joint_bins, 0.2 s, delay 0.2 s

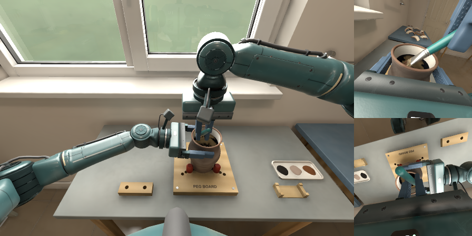R joints 94 28 -80 109 98 -100 -98, 392 -68 225, 0 -1 -100, 0 100 -1, 12. L joints 52 29 -73 95 135 -30 101, 435 -97 150, -1 -99 -12, -100 1 0, 93. Torso joints 320. Base. Head 0 40. Camera 114 0 518, 77 0 -64, 0 -100 0

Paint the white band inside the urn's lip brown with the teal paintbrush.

124 139 133 136 128 124 67 1 128 128 128 128 128 128 128 192 128 128 128 128 128 128
